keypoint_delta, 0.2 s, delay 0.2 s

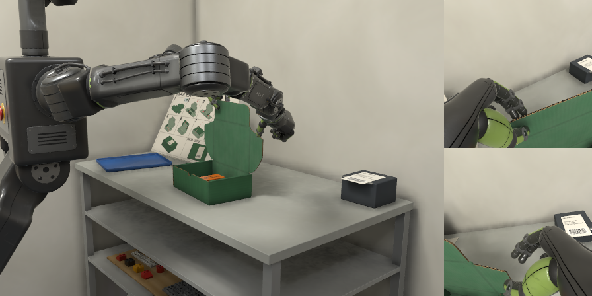R 129 229 1316, -34 64 68, 90 1 44, 33, tips 15 23 125, 23 71 126, 6 71 126, -10 41 66, -22 39 60. L -3 175 1544, 32 90 -29, -83 12 -54, 14, tips 15 -32 125, 24 -61 126, 6 -61 126, -10 -40 66, -21 -39 60. Base. Camera 442, 0 20 98, 100 0 0

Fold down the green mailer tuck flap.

R500500500504500502496500498t500500500i500500500m500500500r499500500l500500500 L500500500511498507489502493t500493500i500510500m500510500r500500499l500500500 B500500500
